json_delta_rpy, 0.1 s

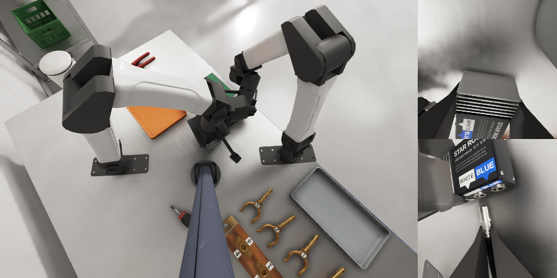R 184 -86 21, -62 29 -73, 77 37 -52, 9. L 116 -31 22, 16 9 -98, -40 92 2, 60. Camera -104 -4 619, 36 -2 -93, -7 -100 0

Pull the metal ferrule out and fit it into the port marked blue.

{"right": {"position": {"x": 6.8, "y": 1.4, "z": 0.4}, "rotation": {"roll": 0.2, "pitch": 0.1, "yaw": -0.2}, "grip": 0.00}, "left": {"grip": 0.66}}
